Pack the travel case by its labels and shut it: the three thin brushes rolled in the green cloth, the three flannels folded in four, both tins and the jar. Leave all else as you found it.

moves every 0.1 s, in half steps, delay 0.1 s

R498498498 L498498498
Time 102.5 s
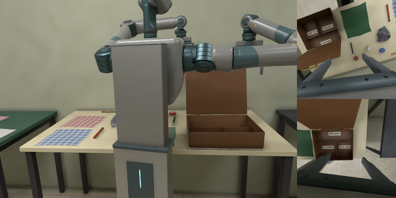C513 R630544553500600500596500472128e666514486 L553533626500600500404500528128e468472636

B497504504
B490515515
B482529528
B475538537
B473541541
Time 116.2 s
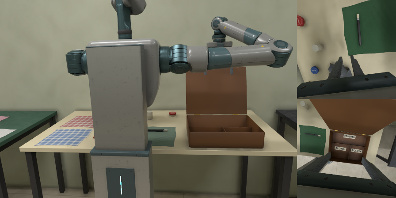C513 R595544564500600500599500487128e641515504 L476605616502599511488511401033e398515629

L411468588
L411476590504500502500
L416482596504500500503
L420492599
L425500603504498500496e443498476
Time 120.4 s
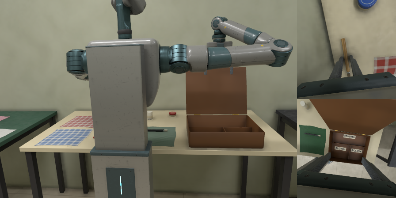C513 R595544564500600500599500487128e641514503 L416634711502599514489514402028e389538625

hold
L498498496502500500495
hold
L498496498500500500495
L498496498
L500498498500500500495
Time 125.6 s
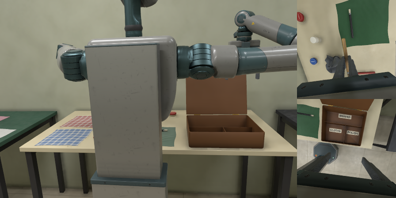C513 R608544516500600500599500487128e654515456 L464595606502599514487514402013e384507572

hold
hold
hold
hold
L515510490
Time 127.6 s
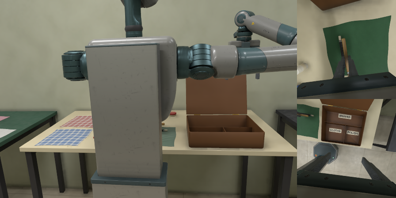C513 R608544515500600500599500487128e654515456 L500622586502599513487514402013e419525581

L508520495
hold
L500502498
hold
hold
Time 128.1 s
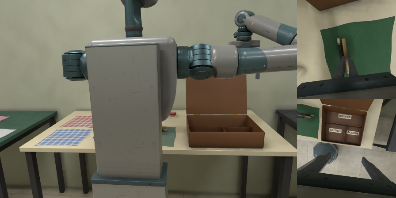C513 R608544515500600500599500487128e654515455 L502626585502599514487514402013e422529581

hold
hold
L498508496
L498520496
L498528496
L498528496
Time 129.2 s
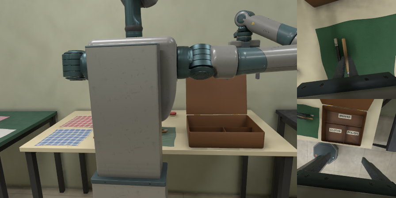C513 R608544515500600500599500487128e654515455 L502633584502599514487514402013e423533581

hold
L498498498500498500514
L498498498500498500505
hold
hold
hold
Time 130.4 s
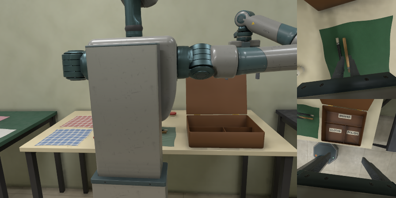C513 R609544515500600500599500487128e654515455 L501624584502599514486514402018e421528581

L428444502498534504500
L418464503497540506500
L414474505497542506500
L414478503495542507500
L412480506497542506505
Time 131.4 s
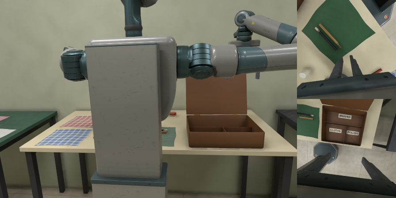C513 R608544515500600500599500487128e654514455 L468610586502600509433508426028e389511575

L414492505494542505504
L414500507496544504500
L416506507496544504500
L416512505496544504500
L416516505496542504500e442498464
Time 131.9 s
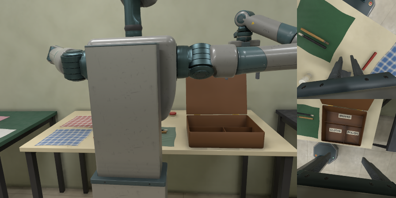C513 R608544515500600500599500487128e654514454 L450609587501600506413504451032e374509567

L416518507496542502500
L416518507496542502500
L417516509496542502500
L416516507496542502504
L420518507496542502500
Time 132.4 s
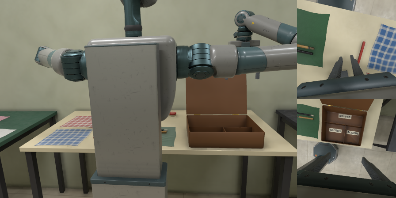C513 R608544515500600500599500487128e654514454 L433613589501600503402501480032e361510559

L424518506498540502500
L430522506498536502500e471504473
Re501506508 L438526505498532500500
L454536503498524500500
L468544502498516500503
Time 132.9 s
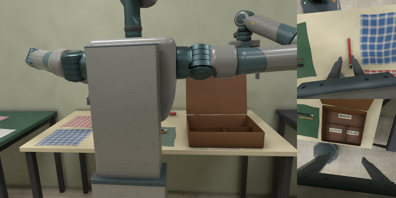C513 R608543515500600500599500487128e654515455 L418618591501600501400501507036e353511552

L484548500
L492542499500504502495e505534508
L498528498e502528504
hold
hold
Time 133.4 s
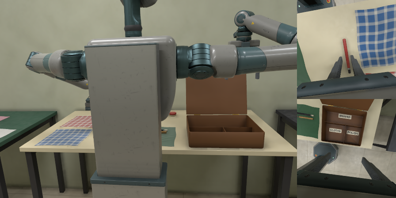C513 R608544515500600500599500487128e654514455 L415627591500600500401500513034e353516552

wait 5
L500500498
hold
hold
L500508498500500500503
L500518500500500500497
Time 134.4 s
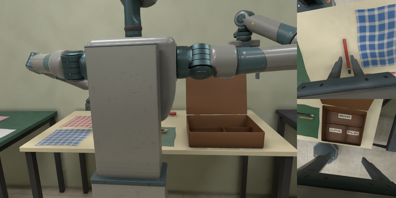C513 R608544515500600500599500487128e654515455 L415627591500600500401500513034e353517552

L498526500
L498526500500498498495
L498522500
L498516498
L500510498
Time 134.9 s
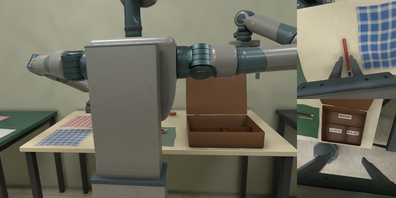C513 R608544515500600500599500487128e654515455 L415632591500600499401500512030e354520552

L500504498
hold
hold
L500498498502500500495
hold
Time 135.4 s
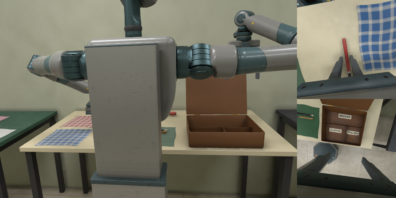C513 R608544515500600500599500487128e654515455 L415633591501600500401501512030e354521553

L498498498500500500495
hold
L498498500500500500495
hold
L500498498500500500495
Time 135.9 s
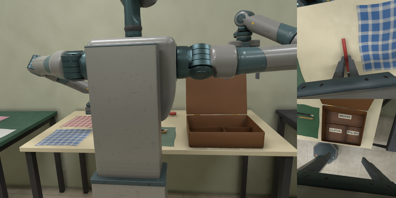C513 R608544515500600500599500487128e654515455 L415633591501600500401501512015e354521552

hold
hold
hold
L502474500500498500496
L508446499500496502504
L518420500502490502500
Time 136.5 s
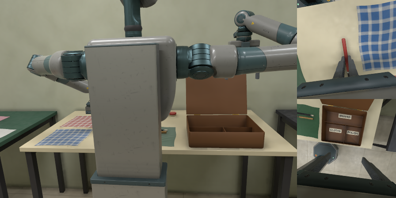C513 R608544515500600500599500487128e654515455 L415630591500600500401500511013e353519552

L532412498500484502500e509456507
Re500502504 L550426497500474500500e524462521
L566448497500466500500
L578468495500460500500
L580480495500458500500
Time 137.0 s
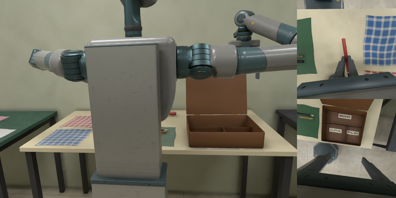C513 R608543515500600500599500487128e654515455 L424617591500600501400500495013e356513554

L582486493500458500500
L582486493500458498500
L582486493500458498500e561496542
L580486493500458498500
L580486495500458498500
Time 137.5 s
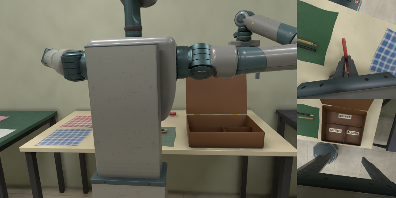C513 R608544515500600500599500487128e654514455 L442614590499600500407499464013e368512564

L580488495500458498500
L580492495500458500500
L580496493500458500500
L580500495502458500500
L580504493502458500500e576508532
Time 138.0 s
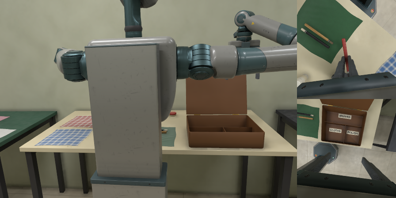C513 R608544515500600500599500487128e654515455 L459612590499600500422499437013e382512572

L580506495502458498500e578508530
L580506495500458498500
L578508495500458498500
L578510495500458498500
L578510495502458500500
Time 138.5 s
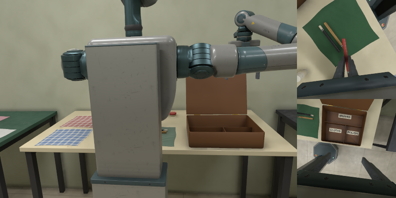C513 R608544515500600500599500487128e654514454 L478614589500600499448499414013e400515579

L580508495502458500500
L578508493502458500500
L574510494500462498500
L566512495500464498500e569514508
L560518495500470498500e561520505
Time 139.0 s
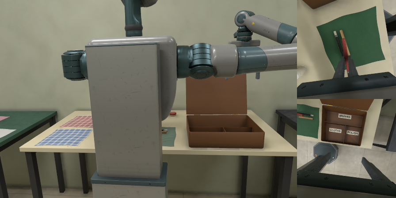C513 R609544515500600500599500487128e654514454 L494616588499600499473499404013e413518581

L548530495502478498500e557522504
L536540496502484500500e544532501
L522542498
L512538499
L504526500
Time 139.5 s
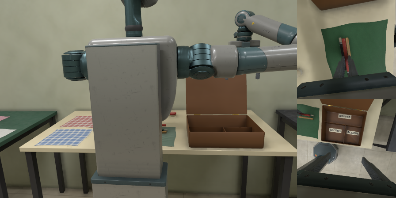C513 R609544515500600500599500487128e654515455 L503624588499600500487500401013e424523582

L500512498
hold
hold
hold
L498506498
L498514498
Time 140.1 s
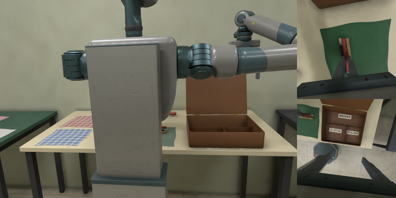C513 R608544515500600500599500487128e654514455 L503626588499600500487500401013e425525582

L498518498
L498518498500500498500
L498514498
L498512498
hold
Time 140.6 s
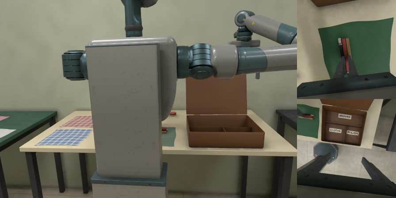C513 R609544515500600500599500487128e654514455 L503630588500600500487500401013e425528581

hold
hold
hold
L498498498500498500515
L498498498500498500507
hold
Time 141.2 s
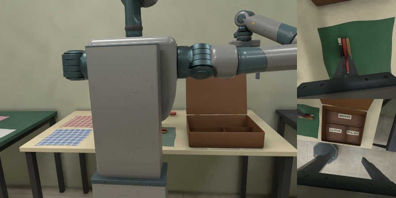C513 R608544515500600500599500487128e654514455 L503631588500600500487500401025e425528581

hold
hold
hold
R489504507500506500494e498510518 L498494498
R482512516500510500500e502514532 L498490498e502498502
R474518523500514500500e501516544 L498486500e502490502
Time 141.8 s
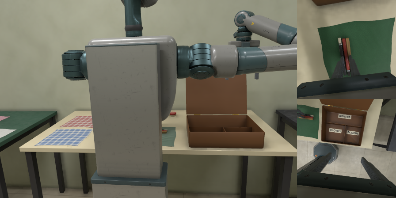C513 R608544516500600500599500485122e654515455 L503630588500600500488500401020e425528581

R467524532500518500491e498526559 L496482500500502500505e502488502
R455536545500526500500e497536579 L496474500e500482502
R444548558500534500491e492536595 L496466498e494484501
R435556570502540500500e489528600 L496462498e496480500
R431558572502542500491e484516596 L494462501
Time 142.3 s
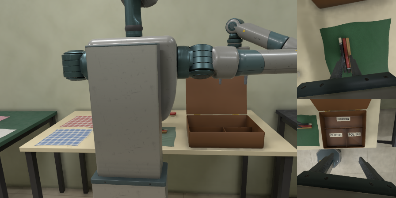C513 R600552525500600499595500468104e653520469 L503626588500600500487500401025e424525582

R429558572502544500500e480508595 L492462501
R427556572502544500491e477508597 L488466503
R428556574502544500500e471510600 L485472506
R426554575502542500493e465516602 L479478510
R426552577502542502500e462510597 L473482513
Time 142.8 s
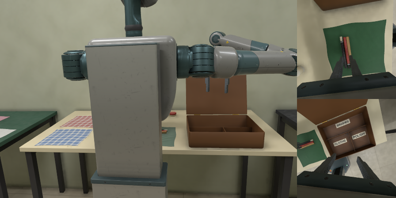C513 R585565541501600499580499439079e649523490 L501619589500600500487500401025e422520582

R426550575502544502493e460512593 L468488516500500498504
R424550575502544502500e454518594 L464494518
R424548575502544502492 L462496520
R424548575502542502500 L462496520500500498500
R424550575502542504493 L460496522
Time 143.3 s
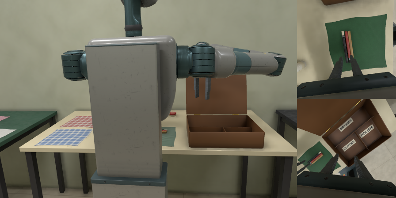C513 R570576558500600499556500417064e640526511 L494617593501600500487500401029e416519581

R424550575500544504500 L460496521
R424550575500544502493 L460496522500500498500
R424548575500544502500 L462496520
R424550575502542502493 L460496522
R424552575502542502500 L462498520
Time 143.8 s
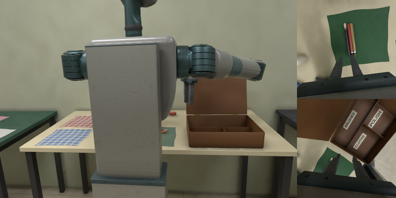C513 R554587574498600499527499404043e627534528 L486617598502600499487500401029e408518580

R428558574502542502494 L462500522500500498500
R431566572502540502500 L466504522
R439576569500534502496 L468508522500500498504
R450584562500526502500 L474514521
R464586552502520500500 L480518520502500500497
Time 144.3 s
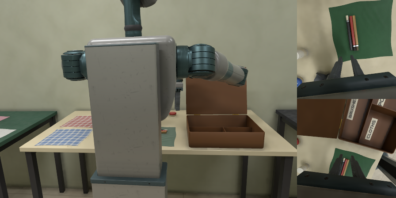C513 R539601590497600499499499400033e611543540 L479618603503600499487499401033e401519579

R474586541502514500500 L486520518
R482578534502510500500 L490520515
R487570528502508502500 L491518513
R488558523502506502497 L493516509
R490546517502504500507 L495512507
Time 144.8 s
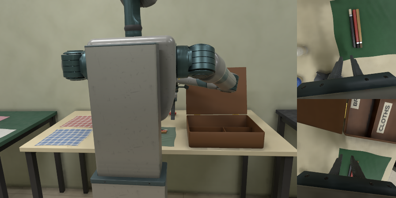C513 R534618598497600499489499401033e602551544 L476622607503600500487500401030e400522578

R493532513 L496508504500500500500
R497518506502502500500
hold
hold
hold
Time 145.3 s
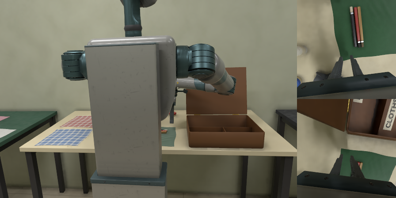C513 R533624601497600500487500401030e599555545 L476624608503600499487500401030e400523578

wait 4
R500496496
hold
R500496496
hold
hold
R500510498 L500510500
R502522500 L502522502
